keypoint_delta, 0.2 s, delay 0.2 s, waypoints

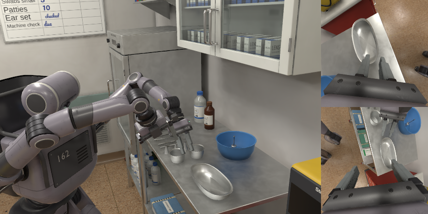R -21 444 897, 30 88 36, 88 -40 24, 94. L 79 561 1061, 27 81 -52, -91 38 13, 29. Camera 1558, -2 33 94, 100 6 0

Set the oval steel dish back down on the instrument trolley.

R501501500499500500499500500 L497470507440525510559476493
